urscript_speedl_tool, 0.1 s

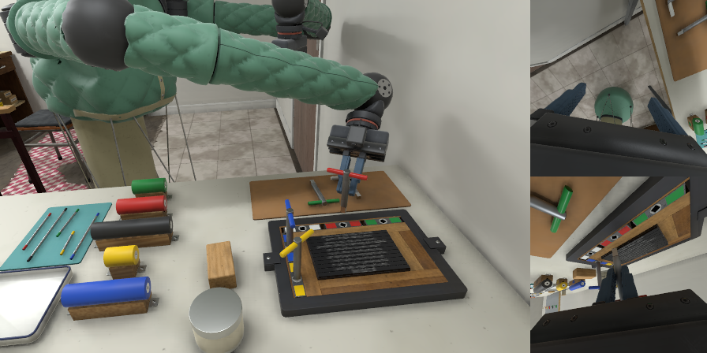R 146 351 529, -32 68 -66, 90 0 -43, 12. L 59 247 903, 0 100 0, -55 0 -84, 110. Camera 432, -2 52 86, 100 4 0

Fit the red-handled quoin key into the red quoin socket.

speedl(in_tool([0.035, 0.013, 0.023, 0.01, -0.14, 0.07]), a=5) # right
rq_move(255) # right
speedl(in_tool([0.000, -0.001, 0.000, 0.00, 0.00, 0.00]), a=5) # left
rq_move(0) # left
